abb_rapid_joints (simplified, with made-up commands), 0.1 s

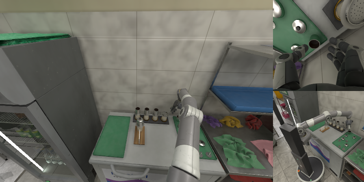R joints 40 71 17 39 -42 74 -74, 716 -459 119, 9 -12 -99, 89 45 2, 65, tips 0 -46 176, 30 42 178, 0 43 178, -30 43 178. Torso joints 871. Base. Camera 28 138 902, 83 -17 -54, -20 -98 0
MoveAbsJ [39.7,71.3,17.1,39.3,-42.1,74.5,-74.1], v10, fine, tool0;
g_MoveTo 64.8;
Set_thumb [0.0,-45.6,176.1];
Set_index [30.3,42.2,178.0];
Set_middle [0.0,42.6,178.0];
Set_ring [-30.3,43.0,178.3];
Set_torso [870.9];
Set_base [0.0,0.0,0.0];

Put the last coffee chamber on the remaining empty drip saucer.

MoveAbsJ [41.1,73.4,17.3,38.0,-42.0,71.8,-76.5], v300, fine, tool0;
g_MoveTo 64.4;
Set_thumb [0.0,-45.1,176.1];
Set_index [30.3,42.3,177.9];
Set_middle [0.0,41.9,177.6];
Set_ring [-30.3,43.6,178.6];
